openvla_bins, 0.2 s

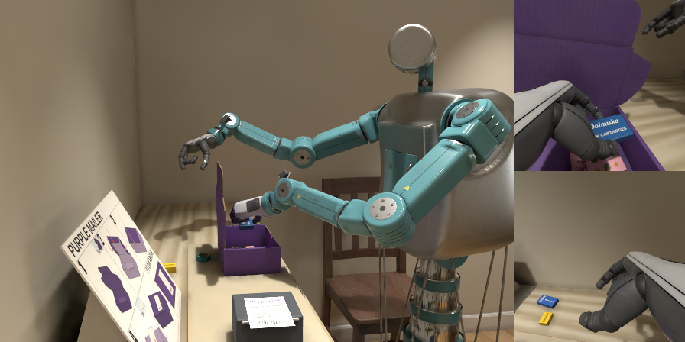R -207 -15 1427, -1 80 -59, -100 0 2, 30, tips 15 16 124, 15 78 125, 6 44 74. L -36 148 1301, -11 52 85, 99 -3 15, 25, tips 15 -18 124, 15 -71 125, 7 -45 64. Base. Camera 456, 0 -99 -15

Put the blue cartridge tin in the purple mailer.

128 128 128 128 128 128 81 128 128 128 128 128 128 128 128 128 128 136 129 128 128 128 25 128 128 128 128 127 128 128 128 128 128 128 128
